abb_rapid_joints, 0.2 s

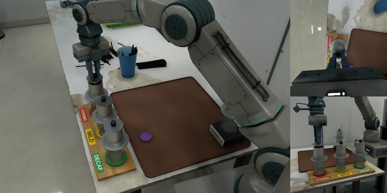R joints -33 46 2 62 -1 72 18, 595 358 194, 0 0 -100, 29 -96 0, 15. Torso joints 448. Camera -229 427 743, 74 -23 -63, -29 -96 2
MoveAbsJ [-32.8,45.5,1.8,62.1,-1.2,72.2,17.6], vmax, fine, tool0;
g_MoveTo 14.6;
Set_torso [448.0];

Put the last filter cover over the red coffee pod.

MoveAbsJ [-32.8,45.8,1.9,62.9,-1.2,71.2,17.6], vmax, fine, tool0;
g_MoveTo 11.8;
